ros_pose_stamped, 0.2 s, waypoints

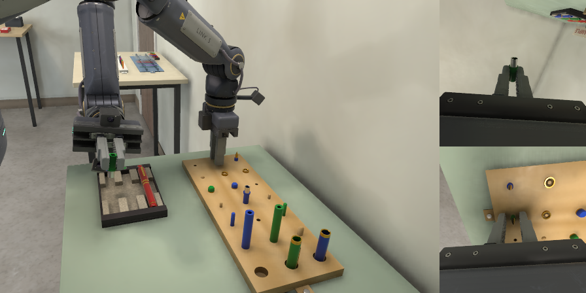R 612 -12 16, 0 0 -100, 0 -100 0, 22. L 369 -195 133, -1 -100 0, 99 -1 -15, 10. Base. Camera 347 -657 374, 35 83 -43, 93 -36 6
right_pose: {position: {x: 0.6121, y: -0.0115, z: 0.0160}, orientation: {x: -1.000, y: 0.001, z: 0.001, w: 0.000}}
right_gripper: {position: 0.0220}
left_pose: {position: {x: 0.3689, y: -0.1951, z: 0.1327}, orientation: {x: 0.462, y: 0.536, z: -0.539, w: 0.458}}
left_gripper: {position: 0.0101}
base: {forward: 0.0000, left: 0.0000, turn_left: 0.000}

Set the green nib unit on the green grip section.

right_pose: {position: {x: 0.6115, y: -0.0123, z: 0.0147}, orientation: {x: -1.000, y: 0.001, z: 0.000, w: 0.001}}
left_pose: {position: {x: 0.3696, y: -0.1968, z: 0.1345}, orientation: {x: 0.492, y: 0.509, z: -0.510, w: 0.489}}
left_gripper: {position: 0.0000}
base: {forward: -0.0002, left: -0.0002, turn_left: 0.000}
